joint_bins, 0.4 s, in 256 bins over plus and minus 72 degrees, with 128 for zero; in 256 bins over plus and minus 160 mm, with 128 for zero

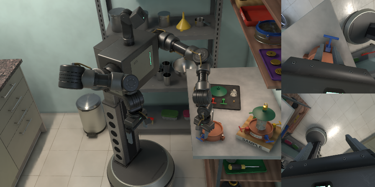R joints -19 131 26 130 -64 29 154, 376 -402 318, 0 0 -100, 0 -100 0, 110. L joints 92 -11 -121 66 -62 14 -111, 547 -26 48, 0 0 -100, -98 20 0, 28. Torso joints 787. Base. Camera 1011 -1126 1321, -49 61 -62, 81 57 -9

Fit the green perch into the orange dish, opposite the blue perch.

128 128 128 128 128 128 128 255 136 132 134 138 123 130 133 66 128 128 128 128
